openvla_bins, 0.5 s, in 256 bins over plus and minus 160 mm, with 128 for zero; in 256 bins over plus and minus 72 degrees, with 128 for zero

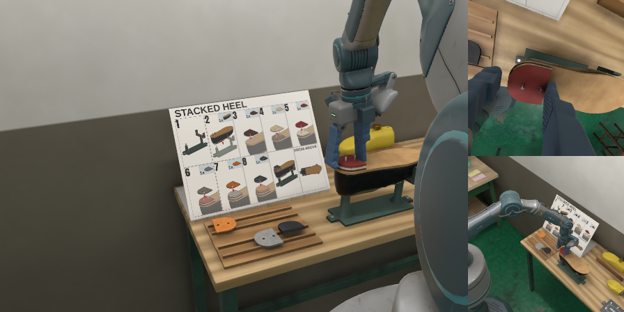R 301 0 885, 19 88 44, 93 -31 22, 65. Camera 1345, -4 -91 -41

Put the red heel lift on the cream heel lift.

128 116 123 128 128 128 185
